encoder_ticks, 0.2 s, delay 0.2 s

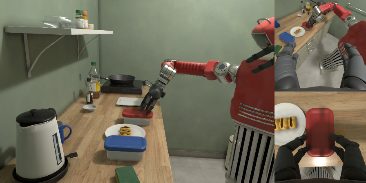R joints 43 87 -37 129 -119 90 -5, 422 -481 90, 34 -33 -88, -71 -71 -1, 59, tips 18 -42 147, 18 33 146, -18 39 146, -18 -38 146. L joints 88 27 -31 90 -58 103 -108, 429 72 420, -25 -76 -60, -97 22 12, 126, tips 18 74 147, 18 -74 147, -18 -74 147, -18 74 147. Torso joints 437. Camera 1186 282 494, -65 -71 -27, -74 67 4
2533,3040,1622,3519,699,3077,1996,59,18,-42,147,18,33,146,-18,39,146,-18,-38,146,3053,2352,1692,3069,1387,3218,819,126,18,74,147,18,-74,147,-18,-74,147,-18,74,147,437

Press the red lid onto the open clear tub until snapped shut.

2529,3040,1619,3516,700,3073,1994,61,18,-39,146,18,39,146,-18,40,146,-18,-39,146,3056,2351,1691,3066,1387,3218,820,126,18,74,147,18,-74,147,-18,-74,147,-18,74,147,436
